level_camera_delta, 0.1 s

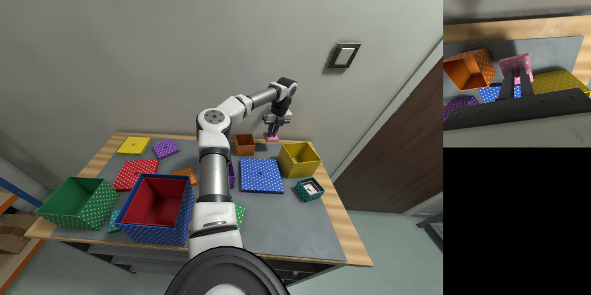R 239 474 589, -2 100 -1, 100 2 10, 13. Base. Camera 587, 0 69 72, 100 0 0

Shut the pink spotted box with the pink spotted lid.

R502480497500500500487 B500500500
